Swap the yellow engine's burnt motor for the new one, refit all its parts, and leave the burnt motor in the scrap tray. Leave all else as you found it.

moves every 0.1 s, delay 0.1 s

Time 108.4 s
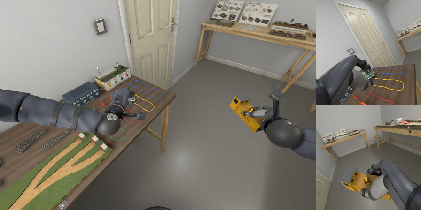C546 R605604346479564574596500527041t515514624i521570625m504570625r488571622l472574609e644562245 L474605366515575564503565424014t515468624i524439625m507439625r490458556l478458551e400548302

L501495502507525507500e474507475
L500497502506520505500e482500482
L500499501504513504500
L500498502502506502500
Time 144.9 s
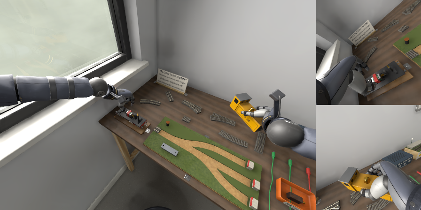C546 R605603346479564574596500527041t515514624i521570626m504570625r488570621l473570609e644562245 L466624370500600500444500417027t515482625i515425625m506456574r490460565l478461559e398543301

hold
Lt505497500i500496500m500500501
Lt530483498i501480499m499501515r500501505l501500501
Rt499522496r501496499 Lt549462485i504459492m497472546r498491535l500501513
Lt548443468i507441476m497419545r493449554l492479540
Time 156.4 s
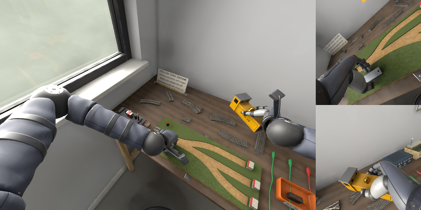C546 R605603346479564574596500527041t515514624i521570625m504570625r488571621l473570609e644562245 L519643322500600500446500416033t515477624i524429625m506429625r490460566l478461560e433563317

Lt500497500i500504500m500504500
Lt500497500i500504500m500504500
Lt500497500i500504500m500504500
Lt500496500i500505500m500504500
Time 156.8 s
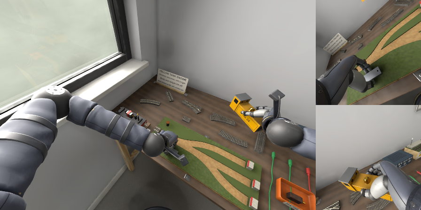C546 R605604346479564574596500527041t515514624i521570625m504570625r488571621l473570609e644562245 L519644322500600500446500416025t515474624i524434625m506433625r490460566l478461560e433563317

Lt500496499i500502499m500501499l501500499
Lt501487497i499505499m500505498r500500497l501500497
Lt502478493i498509497m499509496
Lt502477492i498511497m499510496r500500497
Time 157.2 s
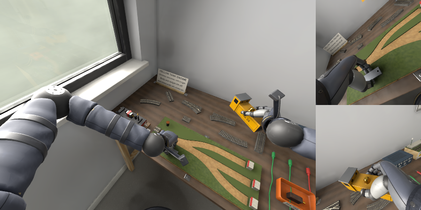C546 R605604346479564574596500527041t515514624i521570625m504570625r488571621l473570609e644562245 L519644322500600500446500416023t515473624i524435625m506435625r490460566l479461559e433563317

Lt502477492i499513496m499512496r500500497l501500497
Li499513496r500500497
L500498500r500500497
L500488500r500500497l500500498
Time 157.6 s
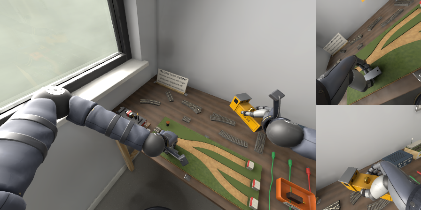C546 R605604346479564574596500527041t515514624i521570625m504570625r488571621l473570609e644562245 L519644322500600500446500416020t516471624i524436625m506436625r490460562l479461556e433563317

L498476502
L491469508r500499497l500500498e487472500
L484466514
L476470521
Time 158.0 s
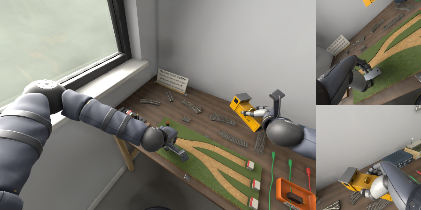C546 R605603346479564574596500527041t515514624i521570625m504570625r488571621l473570609e644562245 L518634324500600500446500416020t516471624i524436625m506436625r490460559l479461553e430556317

L470476527499501500500r499499499l500499499
L467480530e467477486
L466480530500501500500e471477485
L467481529r500499499l500499499
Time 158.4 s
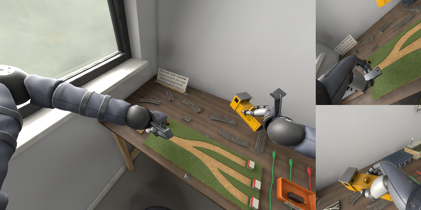C546 R605603346479564574596500527041t515514624i521570625m504570625r488571621l473570609e644562245 L505623335500600500445499416020t516471624i524436625m506436625r490459557l479460552e416545312

L467483529500501500500
L466486531
L464489532t501477492r500498499l500499499
L464494532e486492488
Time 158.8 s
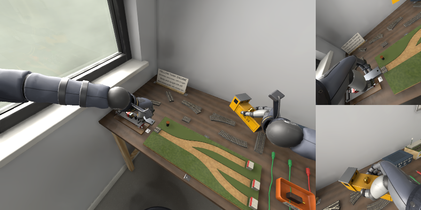C546 R605604346479564574596500527041t515514624i521570625m504570625r488571621l473570609e644562245 L490617348500600500444500417020t516471624i524436625m506436625r490458556l478459551e405539305

L465498532e490494491
L467505530
L470512526
L479518516
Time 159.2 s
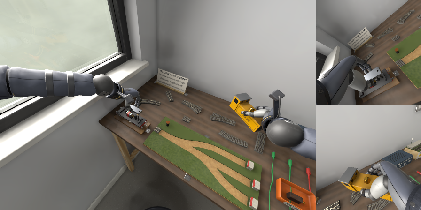C546 R605604346479564574596500527041t515514624i521570625m504570625r488571621l473570609e644562245 L475616362500600499444500417020t515471624i524436625m506436625r490457556l478458550e399537300

L489519507
Ri499489497m501493498r500499501l500499500 L496512502
hold
hold
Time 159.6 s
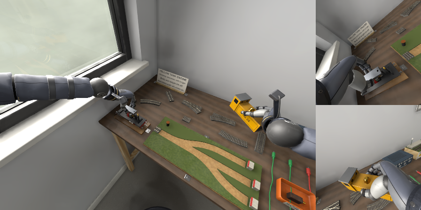C546 R605604346479564574596500527041t515514624i521570625m504570625r488571621l473570609e644562245 L469623367500600499444499417020t515471624i524436625m506436625r490457556l478458550e399541300

Rr500497500
hold
hold
Ri500489498r500496499 L500500500
L501502500500501500500
